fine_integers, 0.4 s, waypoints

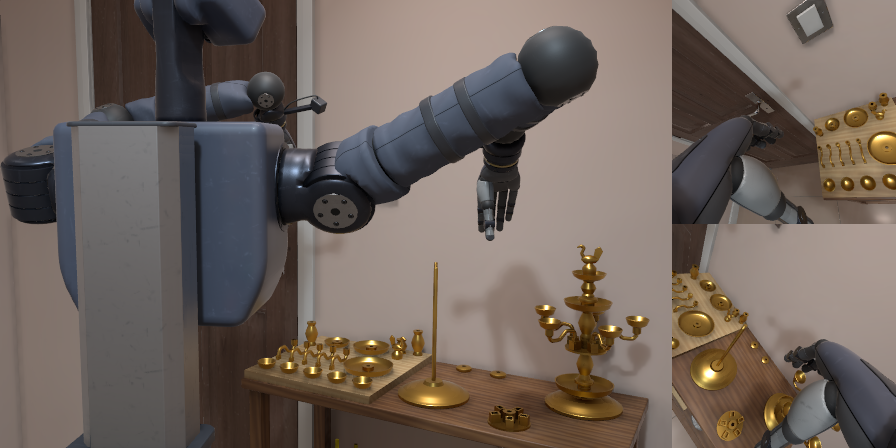R 389 -458 370, 0 0 -100, 100 0 0, 96, tips 15 -12 123, 21 106 124, 4 106 125, -13 107 122, -28 104 102. L 531 -48 434, 0 0 -100, -100 0 0, 96, tips 15 12 123, 21 -106 124, 4 -106 125, -13 -107 122, -28 -104 102. Base. Camera -907 -356 529, 98 14 -12, 14 -99 0
38874,-45843,37040,-22205,-22207,3,9600,1492,-1202,12307,2112,10564,12425,394,10632,12533,-1256,10667,12163,-2816,10435,10224,53060,-4808,43380,22219,-22210,-10,9600,1503,1197,12309,2112,-10565,12424,396,-10619,12530,-1257,-10691,12154,-2817,-10436,10223,0,0,0

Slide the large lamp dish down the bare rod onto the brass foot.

38802,-45839,37147,-22212,-22213,0,9600,1492,-1200,12307,2112,10562,12425,393,10631,12533,-1256,10666,12164,-2816,10434,10224,53053,-4790,43427,22219,-22209,-4,9600,1503,1197,12309,2112,-10565,12424,396,-10619,12530,-1257,-10691,12154,-2817,-10436,10223,2968,-100,-736
